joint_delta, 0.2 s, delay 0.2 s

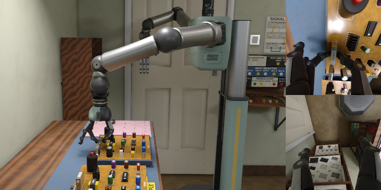R joints -18 118 15 128 -69 18 49, 390 -395 1023, 0 0 -100, 0 100 0, 126, tips 0 -75 145, 23 74 147, 0 74 147, -23 74 147. L joints 85 51 -109 66 -68 6 107, 577 463 821, 0 1 -100, -100 -1 0, 15, tips 0 17 145, 23 -82 144, 0 -16 146, -23 -78 145. Torso joints 749. Base. Camera 410 1599 1237, -1 -98 -19, -100 0 1

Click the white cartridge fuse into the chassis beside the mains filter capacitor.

R505501501500497504500500 L529506482518492509510504t500502500i500487491m500498500r500485492 T497 B500500500
